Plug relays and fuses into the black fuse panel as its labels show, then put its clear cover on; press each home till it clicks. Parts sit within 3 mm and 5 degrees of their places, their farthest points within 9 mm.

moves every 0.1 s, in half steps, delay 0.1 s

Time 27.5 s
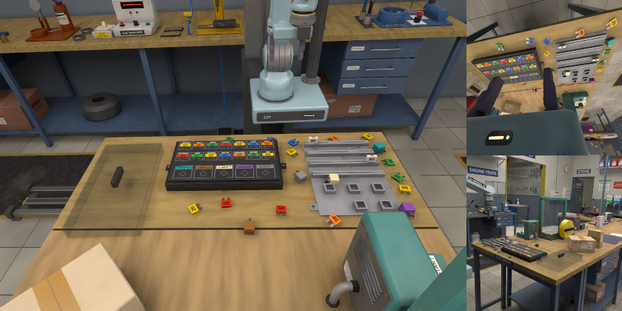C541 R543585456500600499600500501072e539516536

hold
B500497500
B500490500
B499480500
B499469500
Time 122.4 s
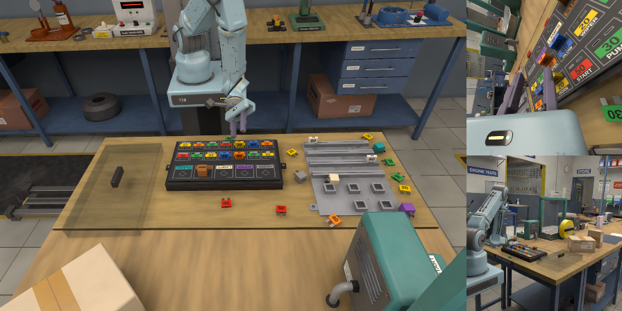C541 R494633427498534406449580530033e486536468

R528492501507518453500
R554490502510512463500e494480513
R578494505512512465500e508488515
R592498504512512467500e520494516
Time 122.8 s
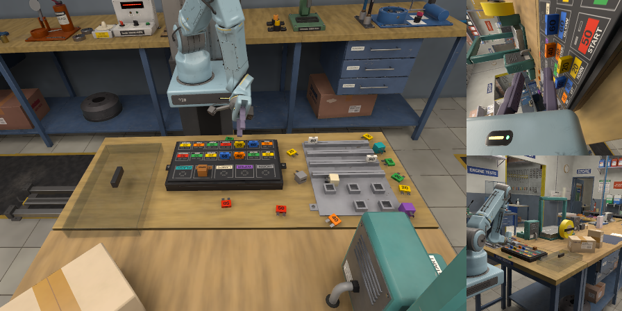C541 R503632428500540408487591540033e485532470

R594498504511512469500e523500515
R590500504512514467500e523504509
R590504504512514467500e526510505
R592506504512514467500e528514503
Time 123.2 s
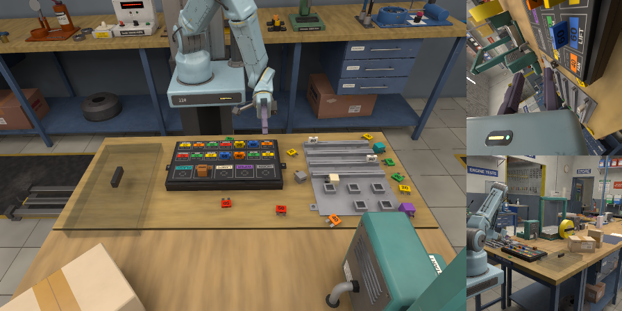C541 R523632429501548412514587548033e491533472

R590508504513514469500e528518503
R590506506513516469500e530520501
R592508506513518469500e532524500
R592508504511516469500e532528500
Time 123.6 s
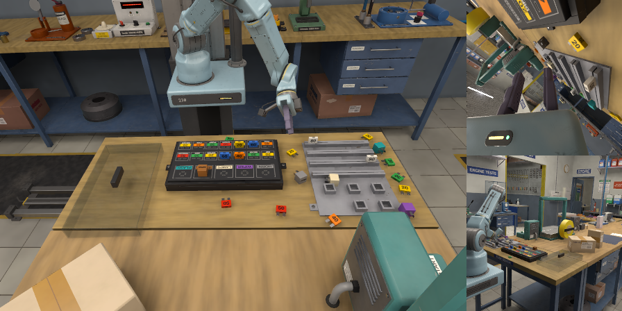C541 R543633430504556417540575553033e498538472

R590508504511516469500e532532500
R590506504513518471500e534532500
R590508504513518471500e536536500
R592510504513520471500e538542502
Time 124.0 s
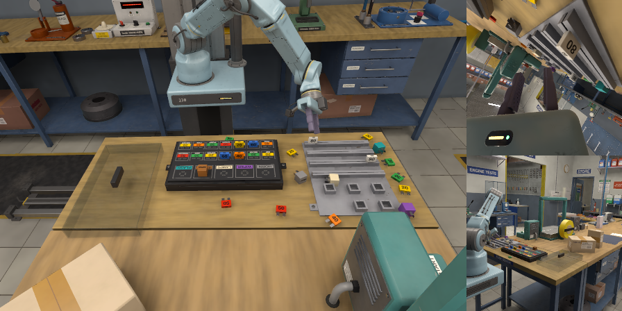C541 R564635431506563422562558552033e505545472

R590512504513520471500
R590512504513520471500
R590512504515520473500
R592512504515522473500
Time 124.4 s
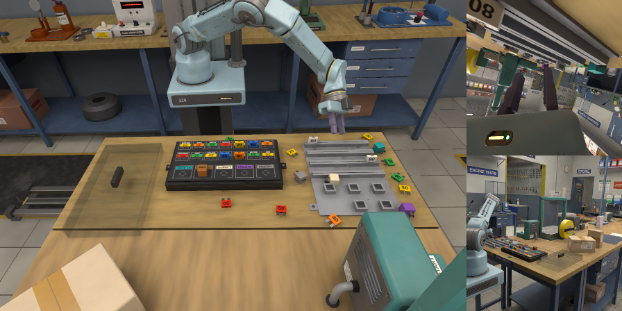C541 R584637432509569428581537546033e515556474

R590512504513522473500
R590514506513522473500
R588514504515522475500
R572518504515522475500
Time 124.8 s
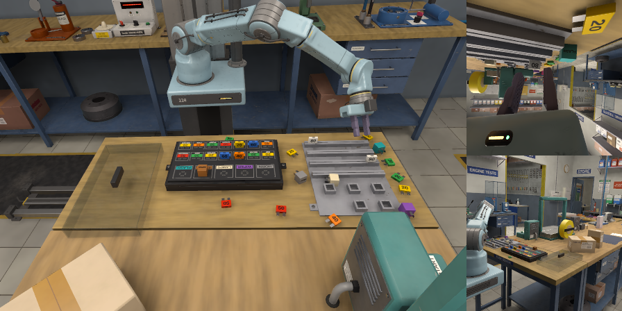C541 R601640433511574434592518536033e523566477

R548520501515522477500
R524514501510514485500
R508506499
R500500500500500498500
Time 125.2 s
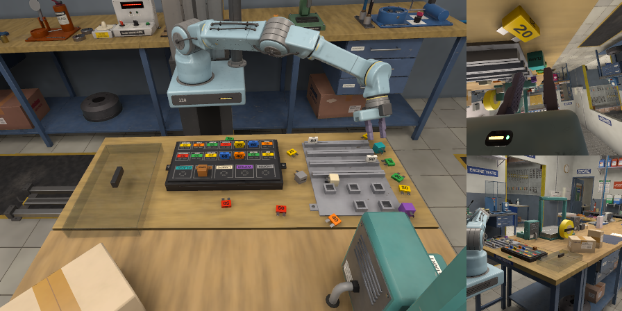C541 R613644433514579440598500522033e530579482

hold
hold
hold
R502512496498502500500
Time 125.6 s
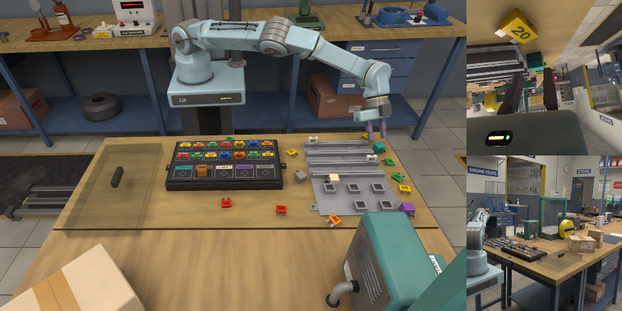C541 R613644433514579440598499522033e530578482

R505522492496504498500
R505526491
R501520490
R501514494
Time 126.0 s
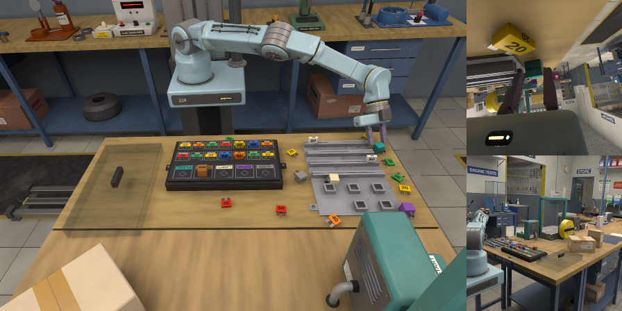C541 R614648431514578439598498520033e532583482

R500508496
R500504500
R500502500
hold
